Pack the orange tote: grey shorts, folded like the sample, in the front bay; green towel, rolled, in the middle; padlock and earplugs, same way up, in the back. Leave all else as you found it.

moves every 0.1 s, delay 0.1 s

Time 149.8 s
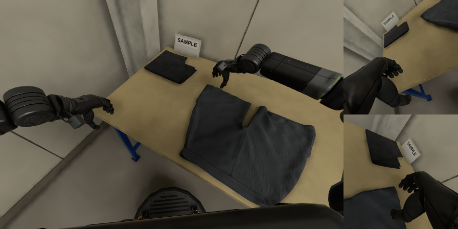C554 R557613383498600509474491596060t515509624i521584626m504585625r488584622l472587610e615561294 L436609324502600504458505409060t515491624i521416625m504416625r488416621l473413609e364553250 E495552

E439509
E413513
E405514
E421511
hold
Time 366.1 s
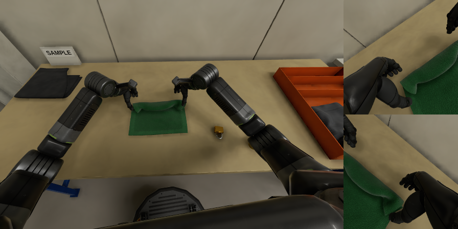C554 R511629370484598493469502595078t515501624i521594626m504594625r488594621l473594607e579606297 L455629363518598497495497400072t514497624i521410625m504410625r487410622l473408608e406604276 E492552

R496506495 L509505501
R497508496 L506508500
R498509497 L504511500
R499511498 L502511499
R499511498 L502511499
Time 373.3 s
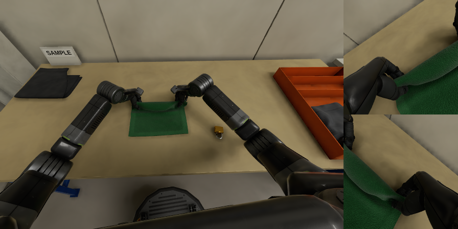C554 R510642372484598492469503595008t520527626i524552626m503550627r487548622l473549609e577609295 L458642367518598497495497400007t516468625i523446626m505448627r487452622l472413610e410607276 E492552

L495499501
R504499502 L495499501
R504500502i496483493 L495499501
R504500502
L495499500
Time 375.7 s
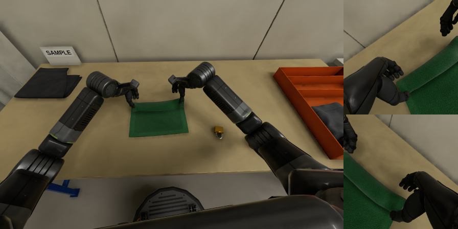C554 R507628370484598492469502595067t515506624i521588625m504587625r488588622l473587610e576605299 L456628362518598497495497400042t515482624i521424625m504424625r487424622l472422609e405604276 E492552

R485499496 L500499481501500500500
R486499497 L501499481501499501500
R486498498 L501499481
R487499497 L501499482501500500500
R487499497 L500499482502500500500
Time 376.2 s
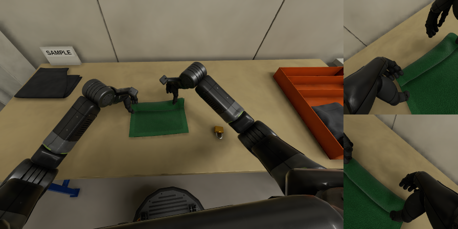C554 R500628369484598492469503595067t515506624i521588625m504587625r488588622l473587610e571605301 L456628353518598499496500400042t515482624i521425625m504424625r487424622l472422609e402607270 E492552

R488499497 L501499482
R488499497 L502499482501500501500
R489499497 L501499482501500501500
R490499498 L502500481502500500500
R490499498 L501499481502500500500
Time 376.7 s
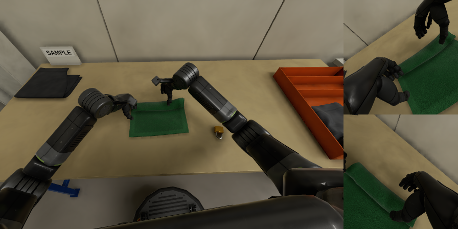C554 R493628368484598492469503595067t515506624i521588625m504587625r488588622l473587610e567606302 L457628344517599502496502400042t515482624i521425625m504424625r487424622l472422609e399609263 E492552

R490500497 L502500482501500501500
R491501498 L502501482501500502500
R492502498 L503504482501500502500
R492503498 L502505482501500502500
R493505498 L503505483501500502500
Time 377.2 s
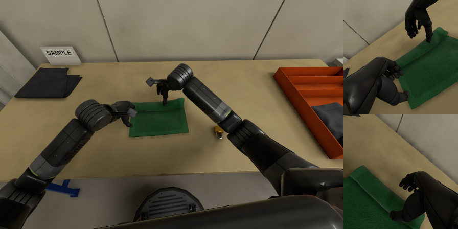C554 R488628368484598492469503595067t515506624i521588625m504587625r488588622l473587610e563606302 L457629336515599504497505400042t515482624i521425625m504424625r487424622l472422609e396611257 E492552

R494506498 L503506484501500503500
R495506498 L503506485501500503500
R496505498 L503506486501500503500
R497504498 L502504489
R498503498 L502503492
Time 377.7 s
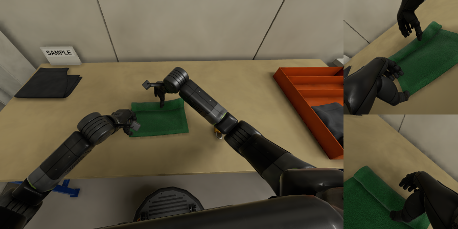C554 R485632367484598492469503595067t515506624i521588625m504587625r488588622l473587610e560607302 L458632328511599506496507400042t515482624i521425625m504424625r487424622l472422609e396613251 E492552

R499501499 L501501496500500501500
hold
hold
hold
hold
R503495496t500503500i500496500m500497500r500497500l499501500 L501500499t500498500i500502500m500502500r500502500l500502500
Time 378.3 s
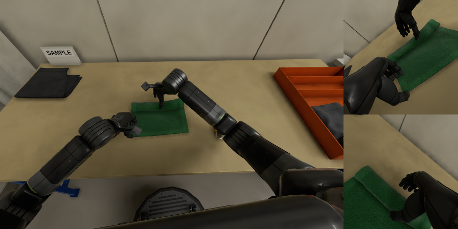C554 R484633367484598492469503595067t515506624i521588625m504587625r488588622l473587610e560607301 L458633326509599506496507400042t515482624i521425625m504425625r487424622l472422609e396613250 E492552

R506492493t500509500i500490500m500492500r500492500l499495499 L502500498t500496499i500501500m500500501
R510489489t500513500i500487500m500488500r500488500l500491499 L502501497t501490499i500504500m500502500l500502500
R514488485t500512500i500493500m500489500r500489500l500491499 L502500497t500499500i500500501m499500500
R517491481i500496500m500499500r500494500 L501501497t500494499i500504499m500503499
R520496479501500499500t500499500m500499500 Lt499505501i500499500m500501500e497498499
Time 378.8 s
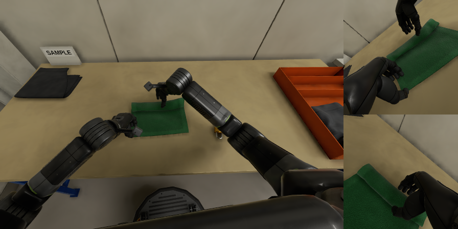C554 R489628362484598493469502595042t515518624i521576625m504575625r488576622l473578609e564608300 L459634326510599506496507400035t515476624i521427626m504426625r487426622l472424609e396613250 E492552

R522500479502500499500t500499500i500500501r500498500l500498500 L500500498501500500500
R522500479503500499500t501511498i500494499m500495499 L499499499t500505501i500498501
R522501479503500498500t500502500i500499500m500499500r500499500 L499500498
R522500479503500498500t500507499i500496499m500498500e525503486 L498500498
R522501479504501498500t500496501i500501501e526502485 L498500498501500501500
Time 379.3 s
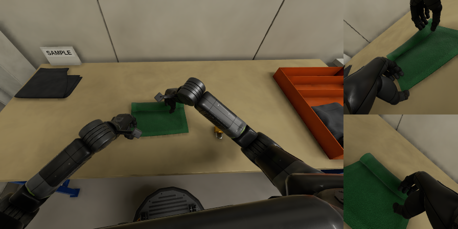C554 R499629352487599497469499595034t515524624i521573625m504574625r488574622l473576609e575612294 L458635325510599507496508400038t515480625i521426626m504427625r487426622l472424609e395613249 E492552

R521501478504501499500 L498499499
R520502477503500499500 L499500499501500500500
R519502477503500499500t500498500 L498500499
R518503476502500499500 L498501498
R516505476 L498501498
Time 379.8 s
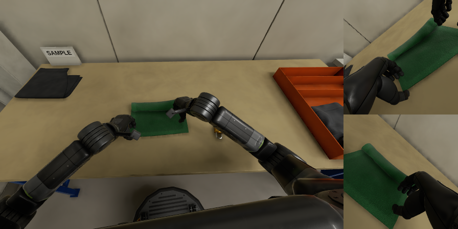C554 R509630341489599504470493595037t515521624i521573626m504573625r488574622l473576609e587613285 L457635325509599509496509400038t515480625i521427626m504427625r487426622l472424609e393613248 E492552

R515508476501500500500 L498502498
R513511477 L498503499
R510515482 L498506499
R507518488 L499509499
R503518494 L500511500
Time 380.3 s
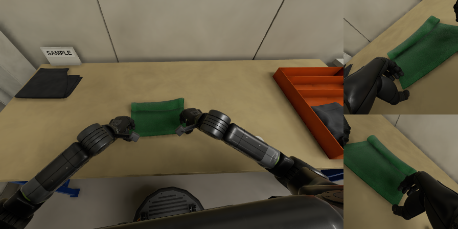C554 R516636330489599505470492595038t515520624i521573626m504573625r488574622l473576609e597614274 L456637324509599509496509400038t515480625i521427626m504427625r487426622l472424609e392612246 E492552

R501514498 L500510500
R500507500 L500506500
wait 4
R500500501
hold
R499500501
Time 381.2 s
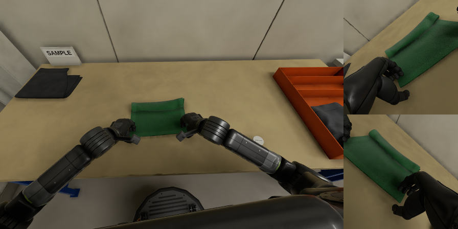C554 R516640329489599505470492595038t515520624i521573626m504573625r488574622l473576609e598615270 L456641324509599509496509400038t515480625i521427626m504427625r487426622l472424609e393613244 E492552

R499499501
hold
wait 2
R500500500 L500500500
R500502500 L500502500
R500503500 L500503500
